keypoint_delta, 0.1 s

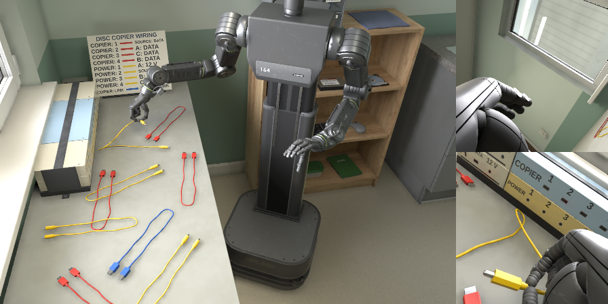R -354 925 1382, 7 97 -23, -94 -2 -35, 0, tips 13 31 91, 16 42 92, 6 38 53, -8 36 47, -18 35 43. L 220 847 1033, -54 49 -68, 50 84 21, 81, tips 13 10 103, 18 -89 104, 3 -90 105, -11 -90 102, -24 -88 86. Base. Camera 1783, 0 62 79, 100 -1 0

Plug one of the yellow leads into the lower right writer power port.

R491500525489499494487499502t504517489i504485488m500500500r500500500l500499500 L500500500500500500499500499 B500500500
